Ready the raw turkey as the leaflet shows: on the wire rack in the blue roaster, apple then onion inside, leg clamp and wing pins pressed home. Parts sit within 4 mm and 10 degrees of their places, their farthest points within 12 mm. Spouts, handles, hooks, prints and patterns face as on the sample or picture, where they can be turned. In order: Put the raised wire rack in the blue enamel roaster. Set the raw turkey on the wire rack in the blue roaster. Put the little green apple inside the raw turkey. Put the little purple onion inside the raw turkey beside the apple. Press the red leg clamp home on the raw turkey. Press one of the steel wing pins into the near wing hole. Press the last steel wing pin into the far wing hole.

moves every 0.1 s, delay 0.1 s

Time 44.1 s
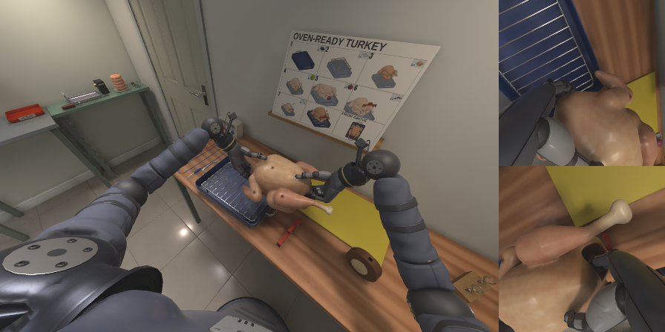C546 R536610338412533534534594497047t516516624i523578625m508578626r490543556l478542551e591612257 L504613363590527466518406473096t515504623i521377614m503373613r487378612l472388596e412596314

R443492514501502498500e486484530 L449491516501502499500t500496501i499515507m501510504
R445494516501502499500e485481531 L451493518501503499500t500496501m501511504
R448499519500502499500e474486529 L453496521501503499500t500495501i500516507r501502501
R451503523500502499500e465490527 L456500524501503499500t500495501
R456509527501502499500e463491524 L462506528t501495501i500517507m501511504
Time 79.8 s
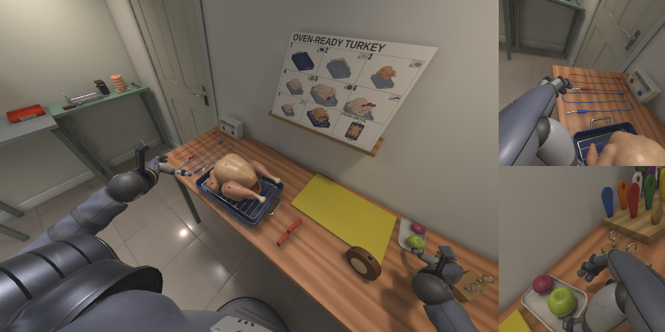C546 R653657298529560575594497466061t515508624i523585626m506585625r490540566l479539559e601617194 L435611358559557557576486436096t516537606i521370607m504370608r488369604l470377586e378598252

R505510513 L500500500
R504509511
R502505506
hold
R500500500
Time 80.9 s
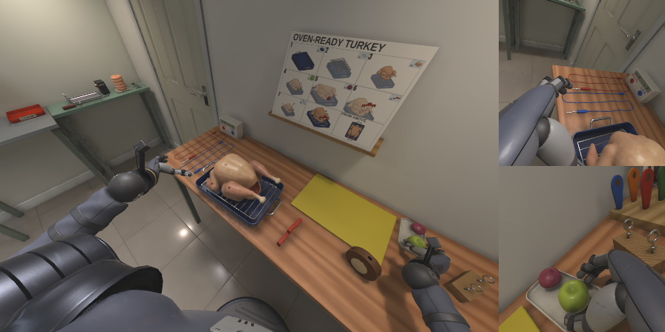C546 R655662304529560575594497466051t515514624i523581626m506580625r490540566l479539559e600620200 L435611358559557557576486436096t516537606i521370607m504370608r488369604l470377586e378598251

Rt500504500i500495500m500495500
Rt500504500i500495500m500495500
Rt500504500i500494500m500495500
Rt500504500i500497500m500495500
Rt500499500i500500499m501495500
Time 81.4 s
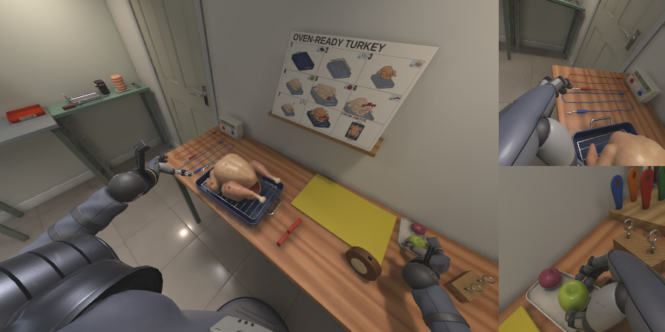C546 R655662304529560575594497466041t515517625i523575626m506573626r490540566l479539559e600620200 L435611358559557557576486436096t516537606i521370607m504370608r488369604l470377586e378598251

Rt500504499i500497499m500499499
Rt500508499i500495499m500498499r500501498l500500498
Rt501514498i500493499m500496498r500500497
Rl501500497
R500498500i499493499m500495499r500500497
R500491499r500500497l501501498e506495497
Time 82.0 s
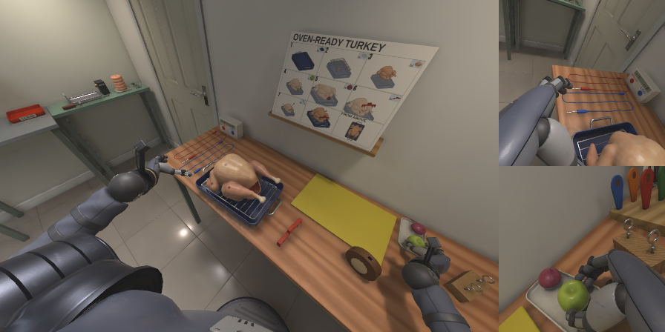C546 R655662304529560575594497466039t515519624i524574625m506572625r490540563l479539557e600620200 L435611358559557557576486436096t516537606i521370607m504370608r488369604l470377586e378598251

R499482497i499493499r500500497l500500498
R498477496r500500497l500500498
R499475496
R499478497r500501497l500501498
R499483498
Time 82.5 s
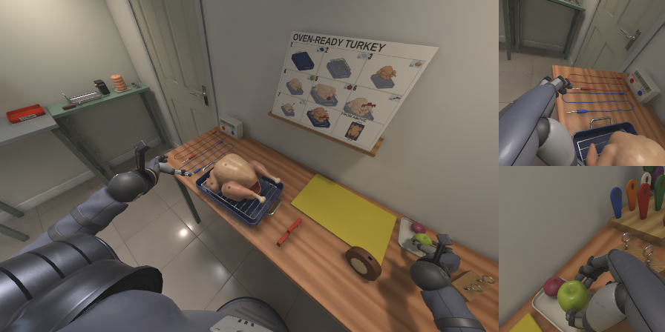C546 R655651302529560575594497466039t515519624i524574625m506572625r491540559l479540554e604616196 L435611358559557557576486436096t516537606i521370607m504370608r488369604l470377586e378598252

R499491499e505495498
Rr499501498l500501498
hold
hold
R487496505499497502500t502512498r500502499
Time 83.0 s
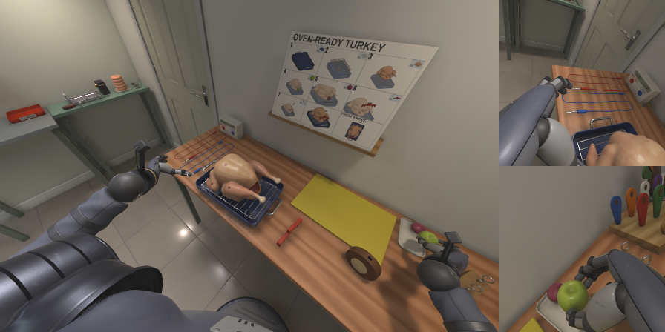C546 R654648302529560575594497466039t515519624i524574625m506572625r490541556l478541551e605615195 L435611358559557557576486436096t516537606i521370607m504370608r488369604l470377586e378598251

R472492510499493504500
R461489513499490505500e503498500
R455488515498488506500e505497502
R452487516498488506500e504499505
R452487516498488506500e501501508 L500500500
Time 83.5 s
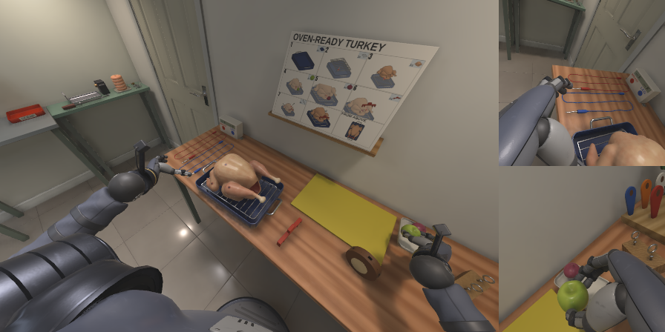C546 R635642308511564576598505482039t515519624i524574625m506572625r490543556l478541551e606614196 L435610358559557557576486436096t516537606i521370607m504370608r488369604l470377586e378598252

R452488516499488507500e500502510
R451489515499488507500e499504511
R451489515499488507500e497506514
R452490515500489507500e495507516
R451491515500489507500e493508517
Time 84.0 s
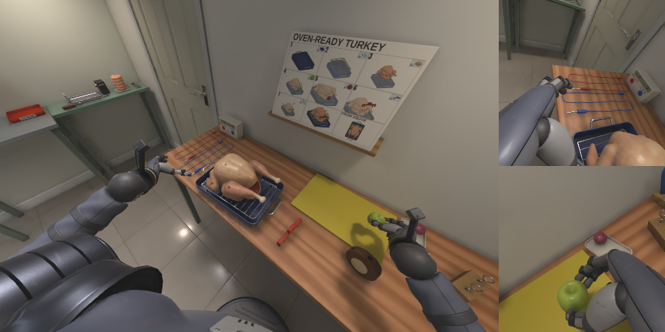C546 R607636317486565575598517504039t515519624i524574625m506572625r490543556l478541551e605617204 L435610358559557557576486436096t516537606i521370607m504370608r488369604l470377586e378597251

R451491515500488506500e492508519
R451492515500489506500e490509521
R450494515500489507500e488510522
R450495515500489507500e486510523
R450496515500489506500e485509523
